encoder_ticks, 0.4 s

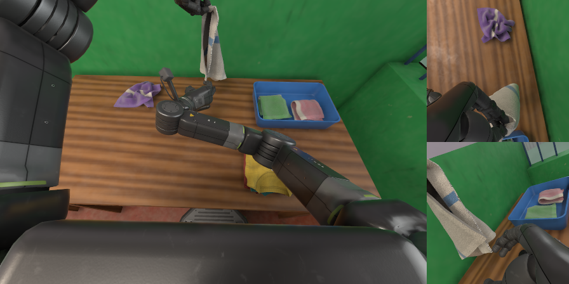R joints 55 -7 -73 88 -25 -112 154, 538 71 187, 88 23 -42, 25 -97 0, 42, tips 15 18 125, 24 76 126, 6 76 126, -10 40 66, -21 39 59. L joints 110 9 -77 48 87 -99 155, 634 42 391, 44 -61 -66, 18 -67 73, 0, tips 14 -37 124, 24 -48 125, 6 -47 126, -10 -43 56, -22 -42 51. Torso joints 293. Base. Camera 82 3 567, 50 1 -87, 2 -100 0
2676,1971,1217,3052,1766,769,3805,42,15,18,125,24,76,126,6,76,126,-10,40,66,-21,39,59,3297,2148,1176,2595,3038,917,3817,0,14,-37,124,24,-48,125,6,-47,126,-10,-43,56,-22,-42,51,293,0,0,2048

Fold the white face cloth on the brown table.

2698,2014,1189,3073,1790,769,3851,42,15,18,125,24,76,126,6,75,126,-10,40,65,-21,39,59,3298,2148,1176,2595,3038,916,3817,0,20,-70,107,18,-31,117,4,-30,115,-11,-43,56,-21,-41,51,293,0,0,2048
